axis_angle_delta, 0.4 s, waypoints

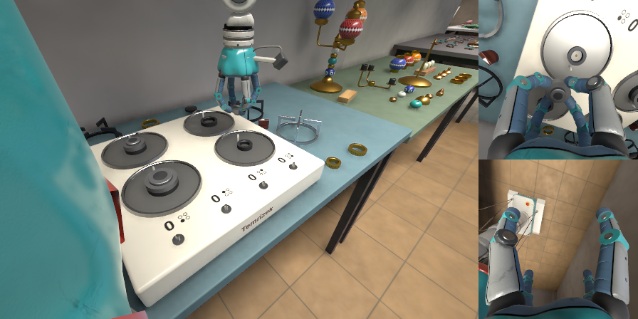R 304 -369 347, 1 1 -100, -49 -87 -1, 126, tips 0 -73 123, 72 0 123, 0 72 123, -72 0 123. L 410 427 144, -1 0 -100, -27 -96 0, 29, tips 0 21 122, 22 0 121, 0 -21 122, -21 0 121. Base. Head 52 38. Camera 130 68 343, 49 62 -61, 78 -62 0

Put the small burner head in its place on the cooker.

right position: 0.0 0.0 0.0
left position: -1.2 -3.7 -1.8; rotation: -0.03 0.00 -1.00 14.2; gripper: 1.4; thumb: 0.0 -3.2 -2.3; index: -3.9 0.0 -3.0; middle: 0.0 4.3 -3.8; ring: 3.8 0.0 -2.9
base: 0.0 0.0 0.0
head: -0.1 0.0
